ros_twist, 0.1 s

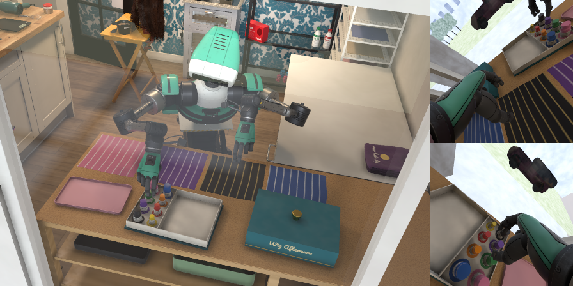R 719 -304 929, 1 -1 -100, 96 -29 1, 50, tips 15 14 124, 24 79 125, 7 80 125, -10 41 66, -21 40 59. L 585 43 966, 0 0 -100, -94 34 0, 71, tips 15 -3 124, 24 -87 125, 6 -91 125, -10 -40 66, -22 -39 60. Base. Camera 1880 -330 1993, -79 17 -59, 16 99 7

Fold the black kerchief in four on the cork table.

right_twist: {linear: {x: -0.123, y: 0.142, z: 0.008}, angular: {x: -0.01, y: -0.03, z: 0.02}}
right_gripper: {position: 0.050}
right_thumb: {thumb_x: 0.000, thumb_y: 0.000, thumb_z: 0.000}
right_index: {index_x: 0.000, index_y: 0.000, index_z: 0.000}
right_middle: {middle_x: 0.000, middle_y: 0.000, middle_z: 0.000}
right_ring: {ring_x: 0.000, ring_y: 0.000, ring_z: 0.000}
right_little: {little_x: 0.000, little_y: 0.000, little_z: 0.000}
left_twist: {linear: {x: -0.005, y: 0.087, z: -0.037}, angular: {x: 0.00, y: 0.00, z: -0.17}}
left_gripper: {position: 0.055}
left_thumb: {thumb_x: 0.000, thumb_y: 0.000, thumb_z: 0.000}
left_index: {index_x: 0.000, index_y: 0.000, index_z: 0.000}
left_middle: {middle_x: 0.000, middle_y: 0.000, middle_z: 0.000}
left_ring: {ring_x: 0.000, ring_y: 0.000, ring_z: 0.000}
left_little: {little_x: 0.000, little_y: 0.000, little_z: 0.000}
cmd_vel: {linear: {x: 0.000, y: 0.000}, angular: {z: 0.00}}
